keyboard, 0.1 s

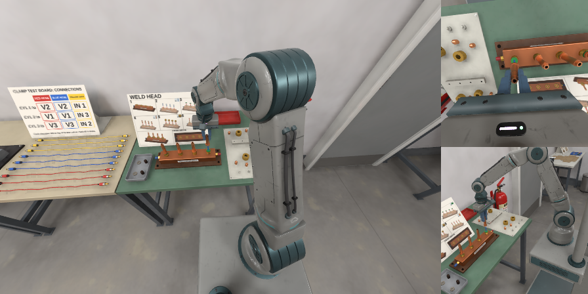R -65 512 497, 0 100 0, -100 0 -7, 14. Base. Head -2 50. Camera 678, 0 76 65, 100 0 0

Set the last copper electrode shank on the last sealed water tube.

> f4 w1 x14
